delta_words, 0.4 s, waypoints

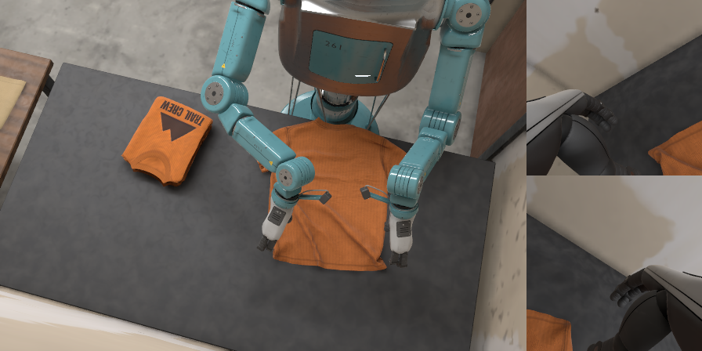R 7 1353 285, 0 100 1, -53 1 -85, 67, tips 15 6 124, 21 88 126, 4 88 125. L 296 1353 254, 0 100 0, -14 0 99, 67, tips 15 -6 124, 21 -88 126, 4 -88 125. Base. Camera 1528, -2 95 31, 100 2 0

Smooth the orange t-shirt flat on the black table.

R down 63 away 1 tipaway 0 open 1t500500500i500500500m500500500 L down 63 tipaway 0 open 1t500500500i500500500m500500500 B500500500
